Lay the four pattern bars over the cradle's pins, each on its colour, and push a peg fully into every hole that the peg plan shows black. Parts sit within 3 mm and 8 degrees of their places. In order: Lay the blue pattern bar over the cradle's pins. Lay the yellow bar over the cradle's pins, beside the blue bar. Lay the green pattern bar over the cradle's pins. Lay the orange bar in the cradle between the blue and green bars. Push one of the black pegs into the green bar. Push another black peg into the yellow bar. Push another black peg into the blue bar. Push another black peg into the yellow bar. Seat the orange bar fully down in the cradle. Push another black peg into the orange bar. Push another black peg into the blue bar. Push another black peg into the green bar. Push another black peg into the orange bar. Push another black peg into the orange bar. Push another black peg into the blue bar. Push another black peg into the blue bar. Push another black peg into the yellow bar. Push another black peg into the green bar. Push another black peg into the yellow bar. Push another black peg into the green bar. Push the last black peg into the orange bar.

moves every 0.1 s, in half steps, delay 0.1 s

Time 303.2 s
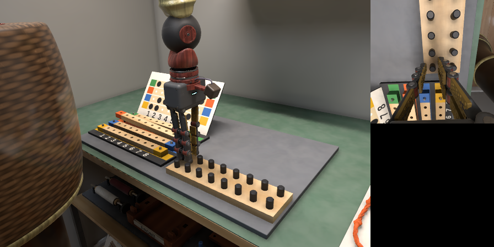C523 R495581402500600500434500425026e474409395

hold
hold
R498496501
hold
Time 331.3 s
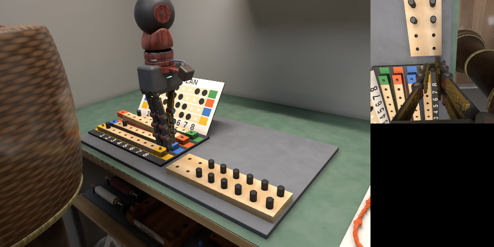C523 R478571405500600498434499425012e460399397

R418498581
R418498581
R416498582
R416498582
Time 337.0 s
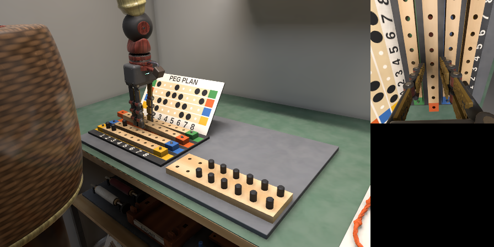C523 R460579455494600504435499424035e444410427

hold
hold
hold
hold
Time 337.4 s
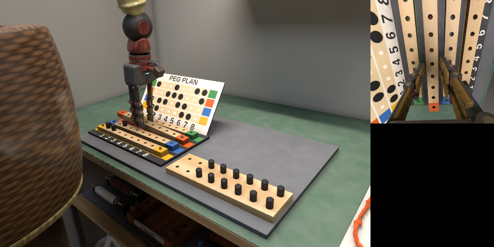C523 R460579455494600504435499424033e444410427

hold
hold
hold
hold
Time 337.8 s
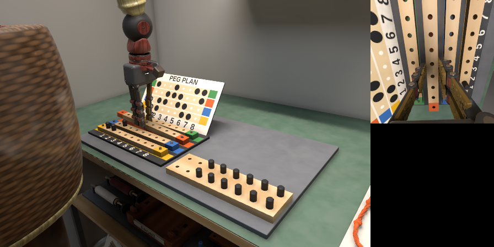C523 R460579455494600504435499424026e444410427

hold
hold
R500496500
R502496499502502499500
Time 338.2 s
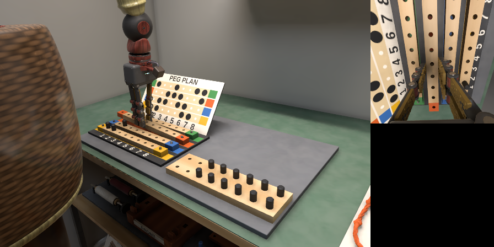C523 R460579455494600504435499424025e444410427

hold
R500496500
hold
hold
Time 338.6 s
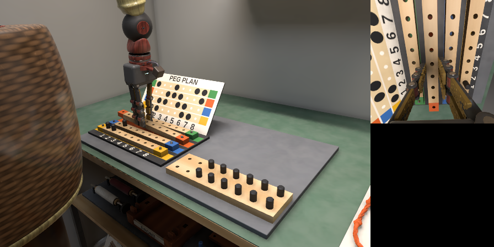C523 R461579456494600504434500425025e444410427

R499498498499500498500
R499502498496500497500
R499508498495500494500
R497510499494500492500
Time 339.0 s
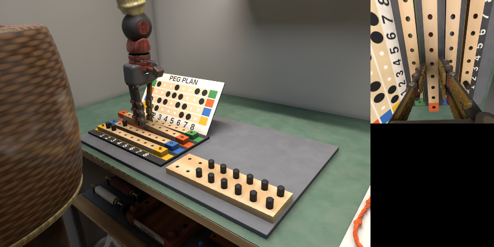C523 R460580456496600502434499425026e445410430

R497512499495500494500
R499510498496500496500
hold
R499498498
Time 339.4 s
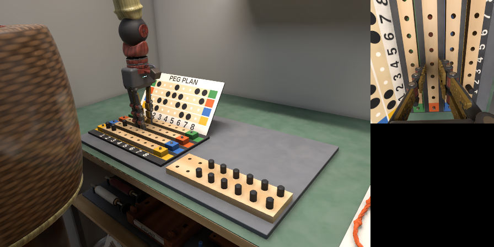C523 R460582456500600499434499425026e444412434

R499498498
hold
R500498500500500500510
R499498498500500500505
hold
R499498498
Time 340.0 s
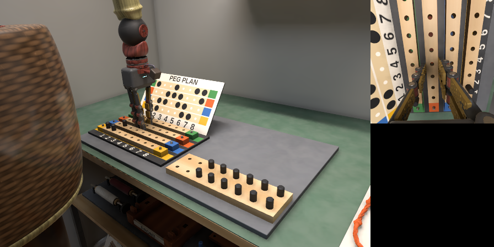C523 R460582456500600498434499425025e444412434

hold
hold
R499494498
R499474498
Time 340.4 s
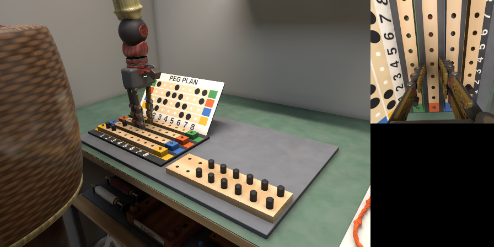C523 R460582456500600498434499425030e444412434

R504452494502500499500
R517444476
R534452452
R552470429
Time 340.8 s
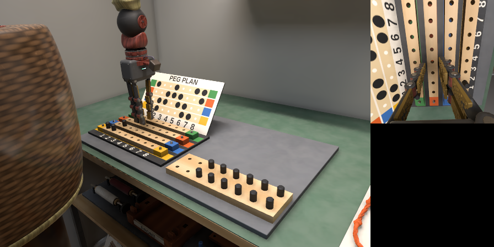C523 R462574453501600499434500425031e445403428

R563486415498500501496
R566496409
R568498408
R566498409
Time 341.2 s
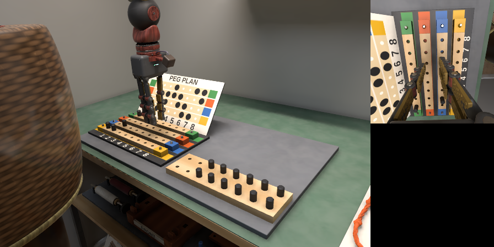C523 R475571436500600499434499425028e455401416

R565498407499500498500
R565498407
R566498409
R566498409
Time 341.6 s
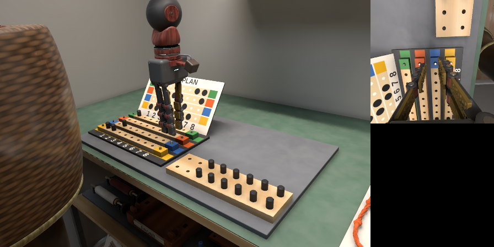C523 R489571417500600500434500425027e465401402

R566498409
R564502410
R563504415
R547514434
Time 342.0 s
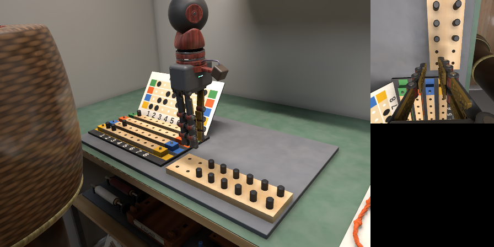C523 R502572398500600500434500425027e473403388

R528522457
R511516481
hold
R500496500
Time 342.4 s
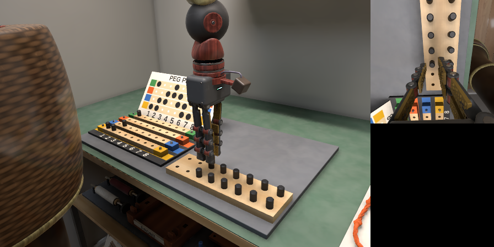C523 R508575391500600500434499425027e477406385

R497496499500500500500
hold
hold
hold
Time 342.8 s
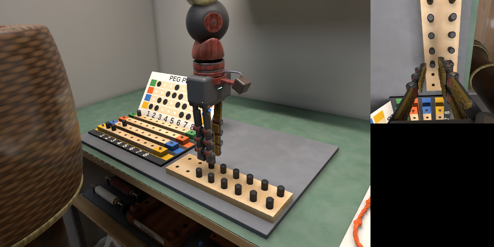C523 R508575391500600500434499425027e477407384

hold
hold
R496496500
hold
hold
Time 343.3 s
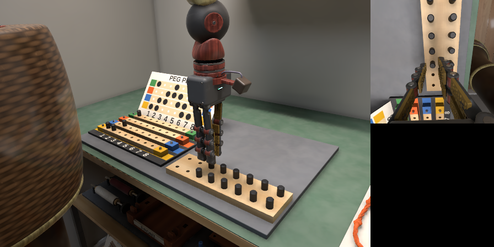C523 R508575391500600499434499425027e477406385

hold
R497510499
R497522499
R496524500
R497514499
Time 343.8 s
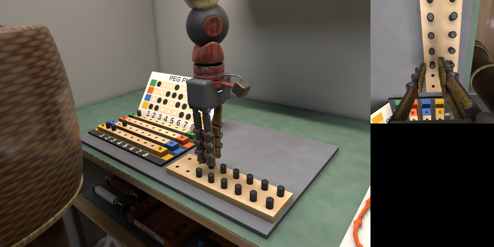C523 R508579391499600499434499425027e478410385

R497506499
hold
hold
R497496499499500498474
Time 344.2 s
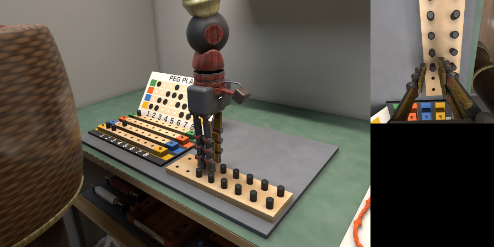C523 R508580391500600499434499425027e479411385

hold
R497496499500500500500
hold
hold
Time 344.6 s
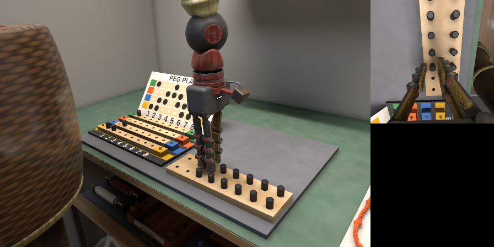C523 R508580391500600499434499425019e478411385

hold
hold
hold
hold
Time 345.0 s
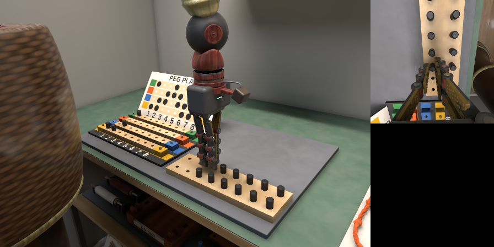C523 R508580391500600499434499425012e479411385

hold
R497494499
R497472499
R493450504
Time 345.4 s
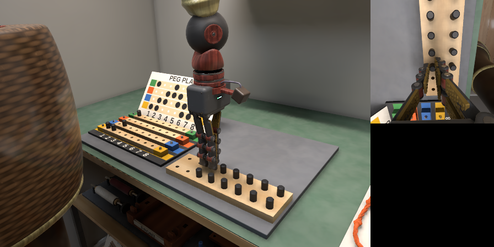C523 R508580391500600499434499425011e478409385

R478448527
R455462554
R440478577
R432488588
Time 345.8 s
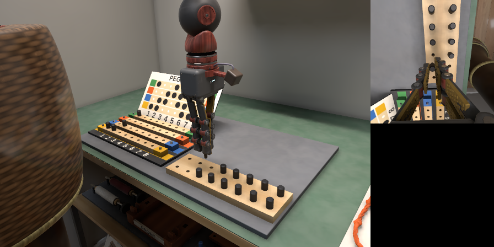C523 R502571398500600499434499425011e471401392

R427496590
R427498590
R427498590
R428498592
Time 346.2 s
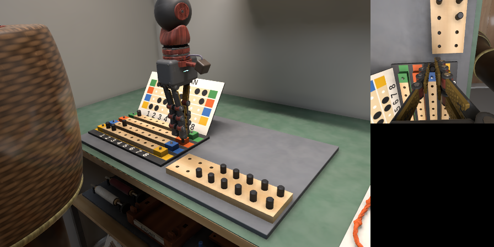C523 R488570417501600498434499425011e462400407

R425498591
R425498591
R427498590
R428498592
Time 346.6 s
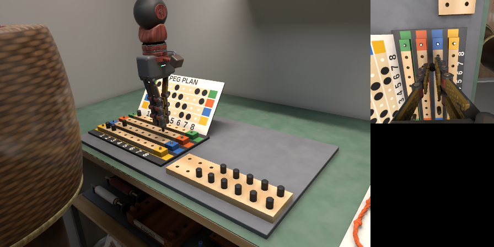C523 R473570436501600498434499425011e451400421

R428500592
R431504586
R445514565
R465520542
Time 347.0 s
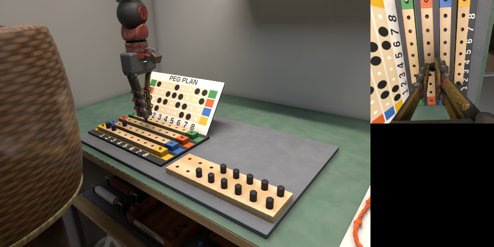C523 R459571455501600498434499425011e441402432

R485514519
R496504506
R502498499
hold
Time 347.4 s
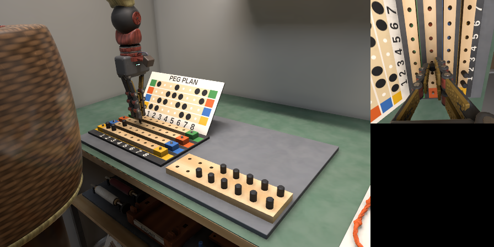C523 R456574459500600499434499425011e440404434

hold
hold
R501498497
R503498496
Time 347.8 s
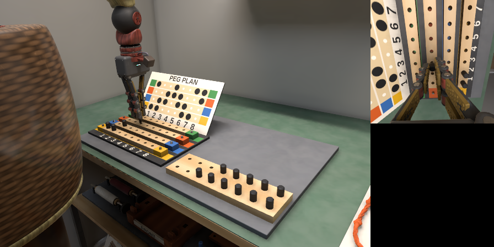C523 R456574459500600499434499425011e440405434

hold
hold
hold
R500500500
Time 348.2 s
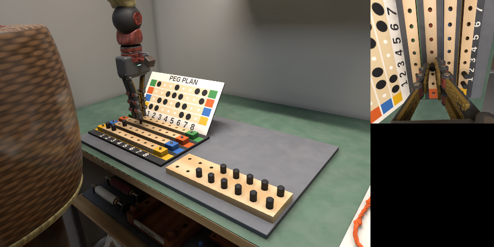C523 R457574459500600499434499425011e440405434

R500502500
R499504498
R499506498
R499510498
